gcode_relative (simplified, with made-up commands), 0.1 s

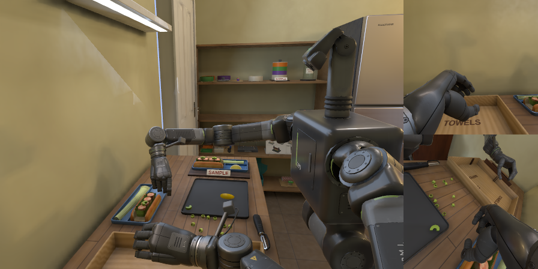R 514 -155 948, -8 -3 -100, -28 96 -1, 21, tips 17 22 107, 17 72 107, 6 43 74, -9 40 66, -21 39 59. L 488 182 1003, 58 -58 -57, -79 -22 -58, 29, tips 15 -25 125, 21 -69 126, 4 -69 125, -12 -70 121, -27 -72 109. Base. Camera 334 699 1404, 6 -96 -26, -100 -5 -2

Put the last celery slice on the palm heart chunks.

T1 G91 G1 X-10.1 Y-3.7 Z-1.5 A-0.1 B-0.1 C3.9 S21.5
T2 G91 G1 X0.0 Y0.0 Z0.0 A0.0 B0.0 C0.0 S29.4
